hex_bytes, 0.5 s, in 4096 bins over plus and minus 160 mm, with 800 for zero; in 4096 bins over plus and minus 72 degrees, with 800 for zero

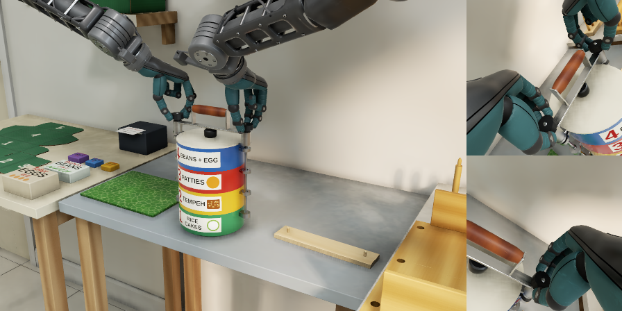R 26 283 1019, 7 99 11, 57 -13 81, 20, tips 15 29 124, 23 64 125, 6 64 125, -10 42 57. L -127 283 1108, 11 99 7, -89 13 -44, 21, tips 15 -29 124, 24 -65 126, 6 -65 125, -10 -42 56. Base. Camera 1294, 0 33 95, 100 0 0

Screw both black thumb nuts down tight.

8067F78057FA76EC20F228057D381180682880880681181180080E7F47F58097FF803896C27F198057DE7F47F88167F58008137FE8007F07F3800800800
